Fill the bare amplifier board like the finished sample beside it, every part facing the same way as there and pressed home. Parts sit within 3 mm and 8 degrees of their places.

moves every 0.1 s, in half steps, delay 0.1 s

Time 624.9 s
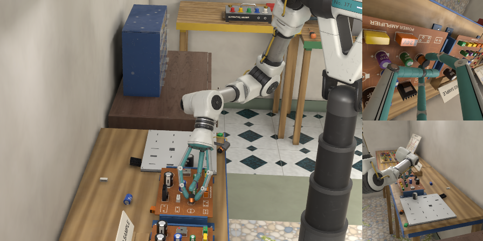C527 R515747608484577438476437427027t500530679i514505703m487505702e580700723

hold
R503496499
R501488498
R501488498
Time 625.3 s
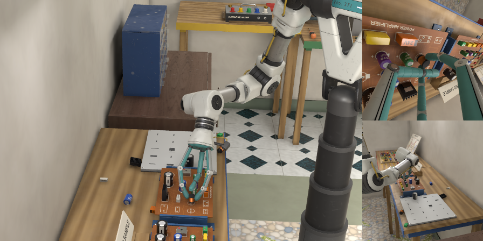C527 R515747608484577438476437427027t500530679i514505703m487505702e581700723

hold
hold
hold
hold
R504498498500506500500
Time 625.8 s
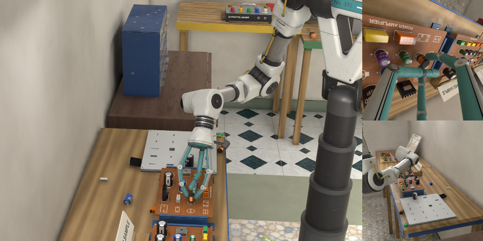C527 R515746608484577439475437427027t500530679i514504703m487504702e580700723

R504500498499510502500e512502500
R505502496499510502500
R504504498
R503504499
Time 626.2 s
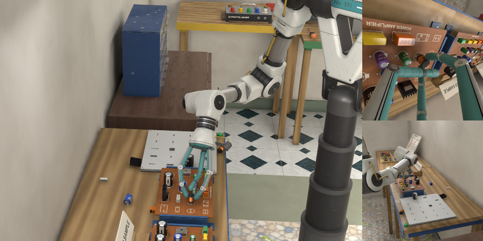C527 R515746607481577439473436428027t500530679i514504703m487504702e582700723

R502504501
R503504502
R503506502
hold
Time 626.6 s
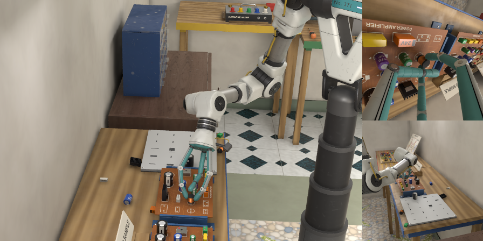C527 R515747607480577439472436428027t500530679i514505703m487505702e582700723

hold
hold
R503496499
R501488498
R501488498
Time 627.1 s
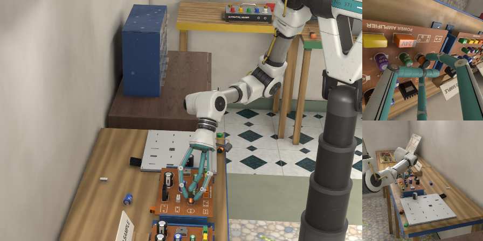C527 R515747607480577439472436428027t500530679i514505703m487505703e583700723

hold
R503494499
hold
hold
hold
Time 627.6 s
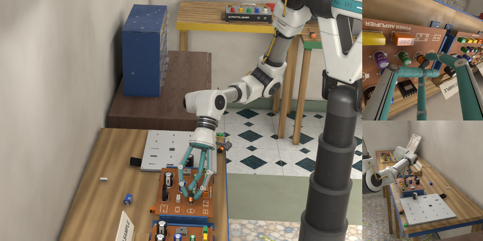C527 R515746607481577439472436428027t500530679i514504703m486505702e582700723

R505498498500510500500
R507500499500518500500
R508502498500516500500
R505502498500510500500
hold
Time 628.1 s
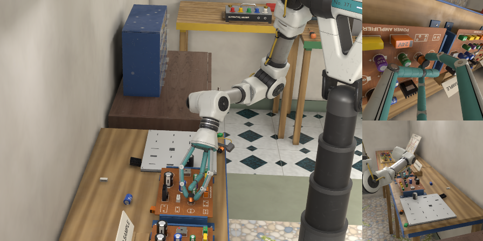C527 R515746607477577441467436430027t500530679i514504703m486505702e586701721

R502504501
R502504504
R503506502
hold
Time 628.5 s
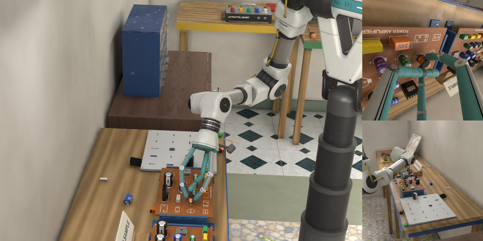C527 R515747607476577441466436431027t500530679i514505703m487505702e587702721

hold
R503504502
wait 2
R503496499
R501488498
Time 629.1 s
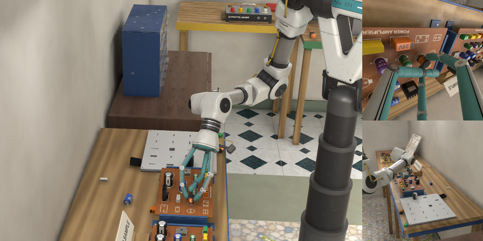C527 R515747607475577441466436431027t500530679i514505703m487506703e587702721

R501488498
hold
R503494499
hold
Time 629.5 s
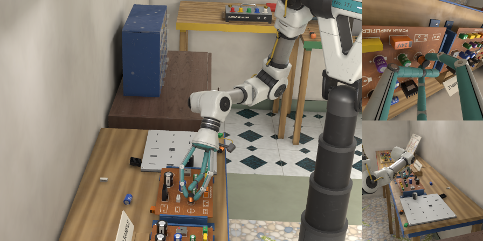C527 R515746607476577441466437431027t500530679i514504703m486505703e587702721

hold
hold
R505498498500510500500e529508485
R507498499500520500500e562516464
R508500498500520500500e568516458
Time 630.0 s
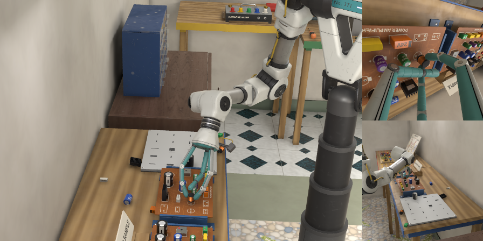C527 R515746607475577441465436431027t500530679i514504703m486505703e588702720

R507502499e551510467
R504502500e532506477
R502504501e524504482
R502504501e516504488
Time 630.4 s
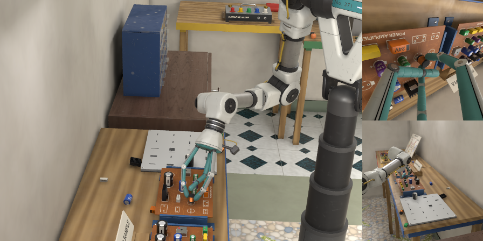C527 R515746607470577444459436435027t500530679i514504703m486505703e598704713

R503506502
hold
hold
hold
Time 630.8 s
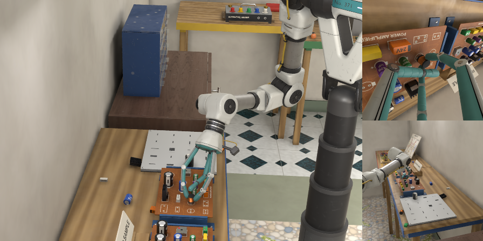C527 R515747607470577444459436435027t500530679i514505703m486505703e600705712

R503506502
R503510502
hold
R503510502
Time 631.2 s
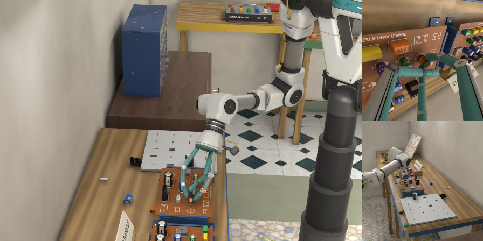C527 R515747608470577443459436435027t500530679i514505703m487506703e600705712

hold
hold
R501494498
R502482497
R500480496
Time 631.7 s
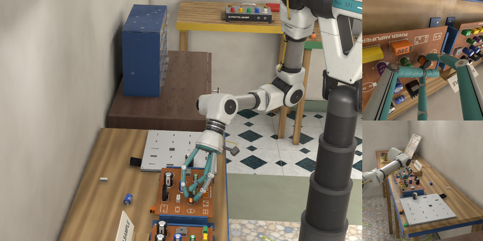C527 R516747608470577443459436435028t500530679i514506703m487507703e600705712

hold
hold
hold
hold
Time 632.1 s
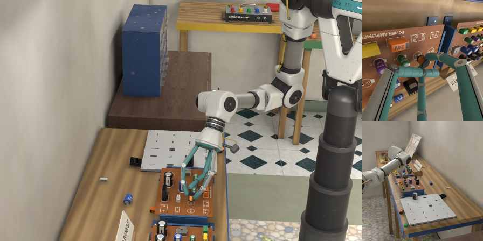C527 R515745607470577444459437435027t500530679i514504703m486505703e600705711

hold
R502476505
R499454511501496503500
R490436526511484518500
R479434541520468534500e438482564
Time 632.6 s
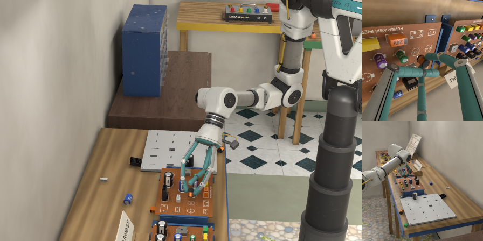C527 R515741608470577444460436434027t500530679i514504703m486505703e599705711

R456440553531452550500e410468587
R434452559538444558500e389456598
R419462567543440561500
R416474574544440560500
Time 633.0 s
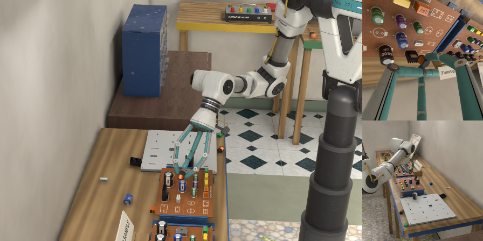C527 R506731618462577449498444417027t500530679i514504703m486505703e586701723

R425482588547440559500
R436488604548442557500e426398626
R451494615549442555500e441382632
R463500622551444552500e457372629
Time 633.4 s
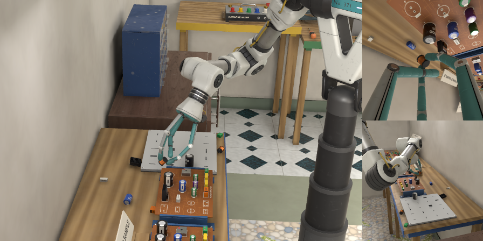C527 R492729634452576455543476413027t500530679i514504703m486505703e570688742

R476506624552444550500e471366619
R486510626555446549500e482364609
R501516625556446548500e500374594
R513520622558446547500e535406577
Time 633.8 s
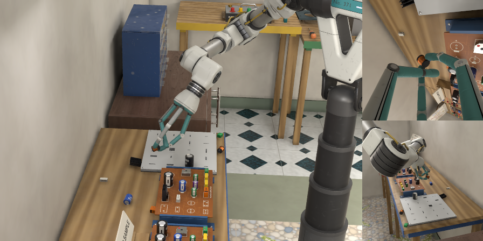C527 R487730656444573462571519432027t500530679i514504703m486505703e564666763

R531526612559448545500e581452560
R548532603558450544500e647510537
R546540597560452543500e695558505
R535548593565452544500e709578476
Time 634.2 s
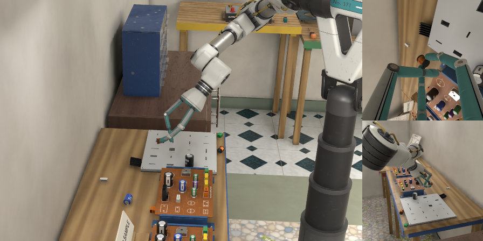C527 R491735676436569467577556468027t500530679i514504703m486505703e576656774

R519556584566454542500e680576455
R507562568562458537500e636564446
R499562550545470526500e588550451
R497560533526484515500e549538461
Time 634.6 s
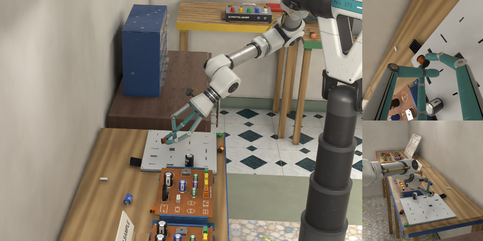C527 R494744690428564473564576512027t500530679i514504703m486505703e607668768

R496544519e523524476
Re507512488
hold
hold
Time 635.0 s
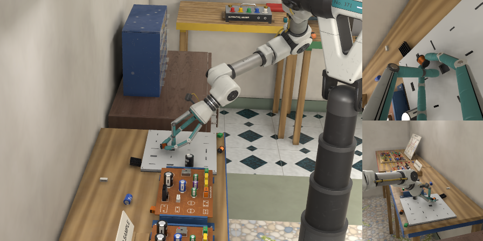C527 R493751694427563475560577520027t500530679i514504703m486505703e614674763

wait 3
R500500496
R498500495
hold
R500498496500498500500
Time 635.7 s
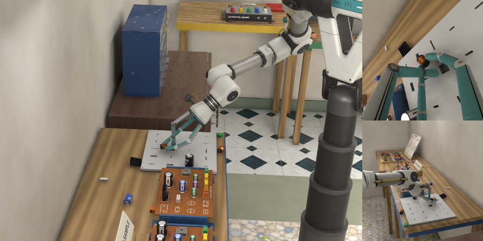C527 R493752694427563475560577520027t500530679i514504703m486505703e614674762

hold
R501498498
hold
R501500498
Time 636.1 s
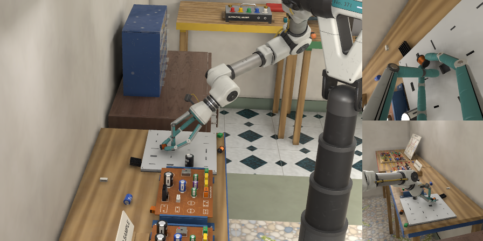C527 R493752693427563474560577521027t500530679i514504703m486505703e614674763

R503504499e506506494
R503508502499500502500
R503512502
R502512501e506510490
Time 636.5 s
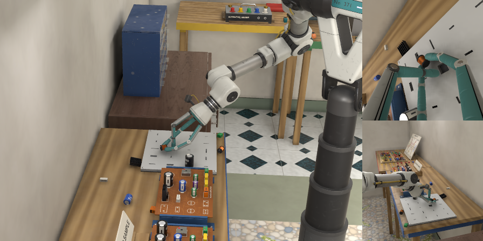C527 R493753694427563474560578520027t500530679i514504703m486505703e615675762

R501508498e502508492
Re500504496
hold
hold
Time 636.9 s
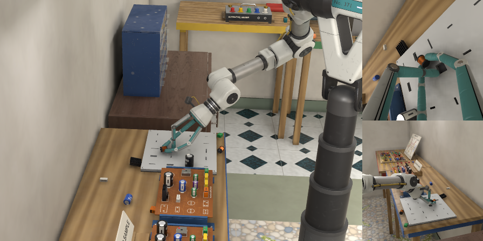C527 R493754694426563474559578520027t500530679i514504703m486505703e616676760

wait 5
Rt500493505i506503500m494503500
Ri509505500m491505500
Ri512507500m488507500
Ri506504500m494504500
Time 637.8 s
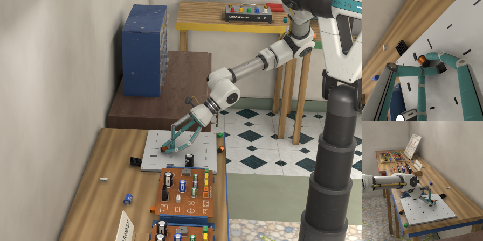C527 R493754694426563474559578520029t500525683i518506703m482507702e616676760

Ri498501498m501501498
Ri495500497m505499498
hold
Rm502500499
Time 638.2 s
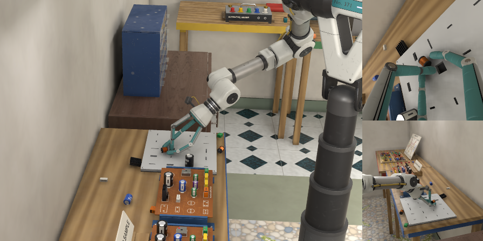C527 R493754694426563474559578520034t500523684i521510701m479511701e616676760

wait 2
R500490500501494503500
R497484501501488503500i500501499
R497494501501488503500e471474532
R499506497499492502500
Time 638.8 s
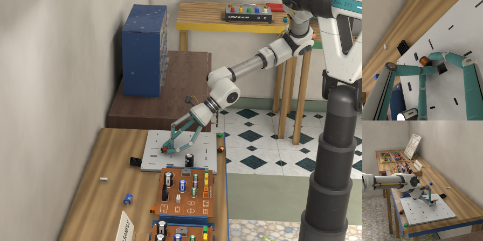C527 R493753694427562472558578522032t500523684i519510700m481511700e615674762

R502512497e495504497
R500508496e499508493
hold
hold
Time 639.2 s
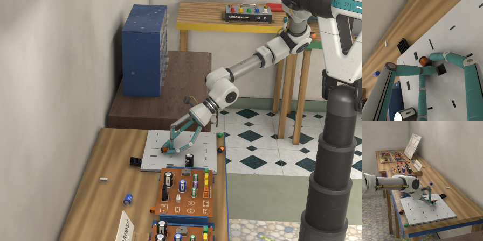C527 R493755694427561469557579524032t500523684i519511699m481511700e614674763

hold
R501498498
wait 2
Ri488493501m513493499
hold
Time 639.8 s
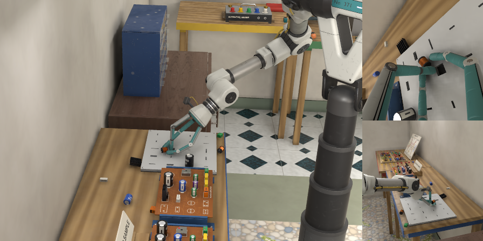C527 R493755694427561469557579524032t500523684i519511699m481511700e614674762

Ri488493500
Ri483492497m515494498
Ri481493495m518495497
Ri482495495m519496496
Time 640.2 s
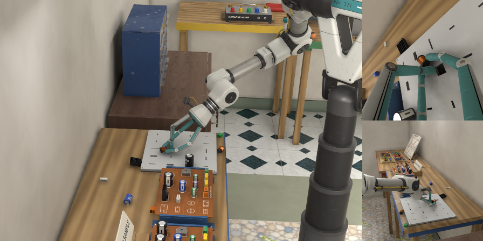C527 R493755694427561469557579524023t500523684i514505702m486505701e614674762

Ri483499495
hold
hold
R502476492e505500498
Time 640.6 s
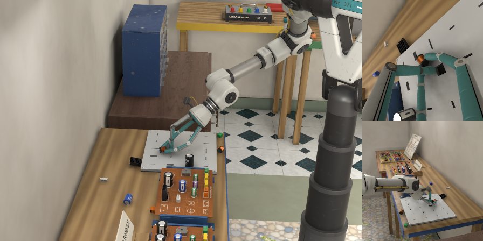C527 R493755694427561469557579524022t500523684i514503702m486504703e614674762

R504454484498502499500
R507434467485510487500
R506424453470520472500
R505420434455530458500e483528477
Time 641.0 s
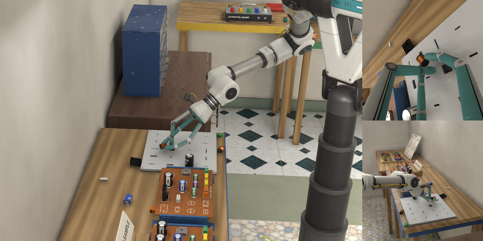C527 R493749692428562469559578521022t500523684i514503702m486504703e617675761

R498420418446536449500e468548459
R485428409445540443500e443568438
R470438403446542442500e416578420
R471448394451544440500
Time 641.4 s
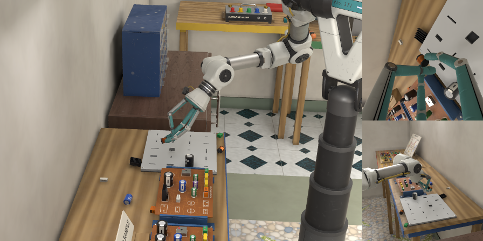C527 R494737679439571463579560486022t500523684i514503702m486504703e613682754

R482456389454546439500
R502462384457546439500
R519468382459548438500
R533476381462548437500
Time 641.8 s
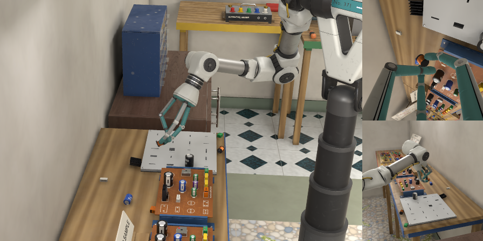C527 R491730660455577456585521452022t500523684i514503702m486504703e599696737

R545484383465548436500
R556490389468548434500
R565496394471548433500
R567504398474548432500
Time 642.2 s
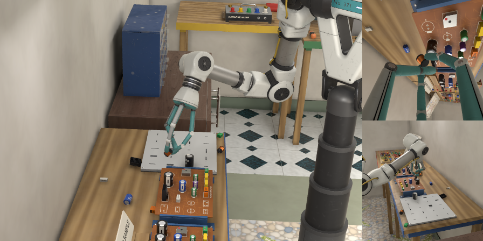C527 R498727640471581449567479429022t500523684i514503702m486504703e593704716

R564514399477548432500e500512415
R551526398480550429500e487506433
R538540400482548430500e474502453
R524554413488538445500e484500459
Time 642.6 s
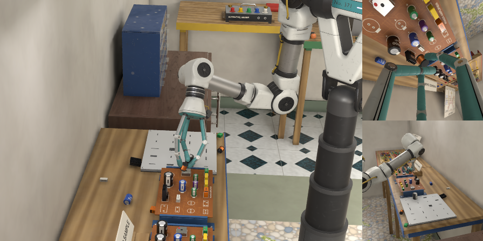C527 R510729622489581443530448420022t500523684i514503702m486504703e593706699

R519564430493524464500
R514566455496512482500
R510558474
R506540490
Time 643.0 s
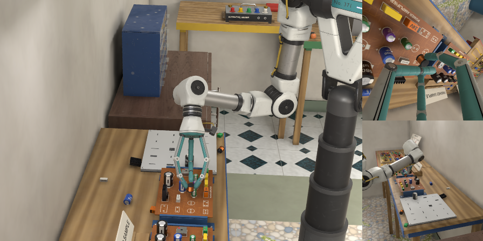C527 R514740609500579439501439421022t500523684i514503702m486504703e592706692

hold
hold
hold
hold
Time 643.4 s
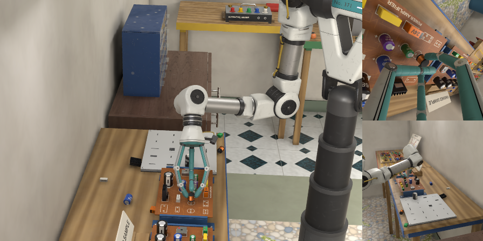C527 R514745607500579439500439421022t500523684i514503702m486504703e593707692

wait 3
R503496502
hold
hold
R503496499
hold
hold
R503500499503504499500
R503502499505508498500
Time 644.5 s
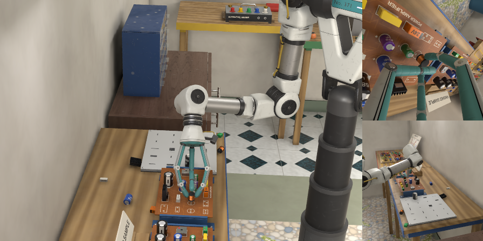C527 R514745607500579439500439421022t500523684i514503702m486504703e593707692

R503504499
R503504499
R503504499
hold
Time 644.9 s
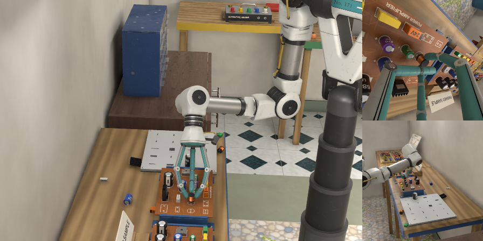C527 R514746607498581441497441420022t500523684i514503702m486504703e594707691

R503504502
R503506502
hold
hold
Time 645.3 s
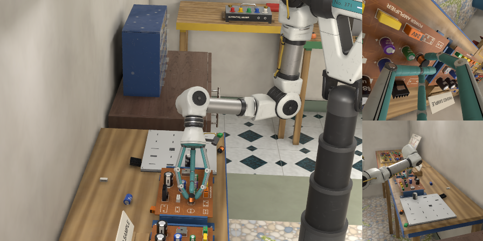C527 R515747608498581441496441420022t500523684i514503702m487505703e594707691

hold
R502506501
R501510503
R501514503
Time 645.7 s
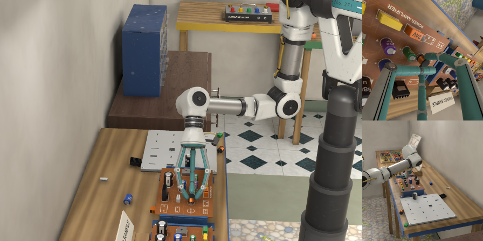C527 R515747608498580441497441420022t500523684i514503702m487506703e594707692

R501514503
hold
hold
hold
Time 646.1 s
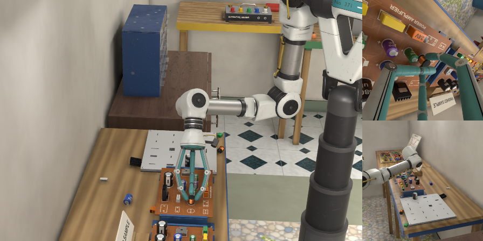C527 R514748608498580440497440420023t500523684i514504702m487507703e594707692

R503498499
R502492497
R503492495
hold
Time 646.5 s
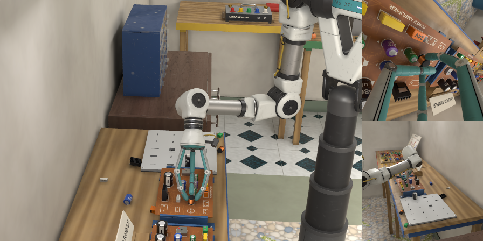C527 R514748608498580441496441420022t500523684i514504702m487506703e594707692

hold
hold
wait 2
Rt500520484i513508500m490506500
Rm486508500
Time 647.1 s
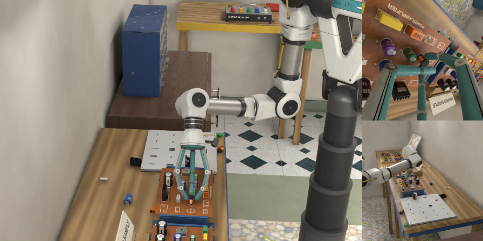C527 R514748607498581441496441419022t500524684i514502702m487505703e594707692

Rt500517484i512508499m486508500
Rt500506492i505504499m494504499
Ri498502499m503500498
Ri495501499m505499497
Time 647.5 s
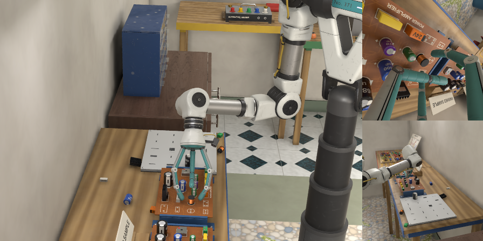C527 R514748607498581441496441420056t500545664i526511701m474513703e594707691

Rm504499498
Ri497500499
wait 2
R502480501m500500499
R502458501
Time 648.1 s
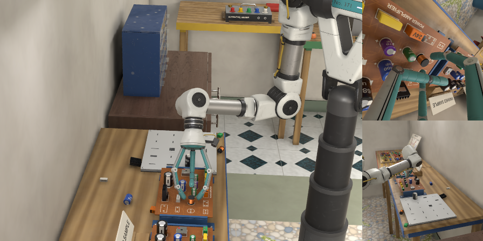C527 R514748607498581441496441420050t500546664i521512700m479512700e594707691

R503432499
R503416499e469498506
R503410499e455498518
R502412501500500500500e446494531
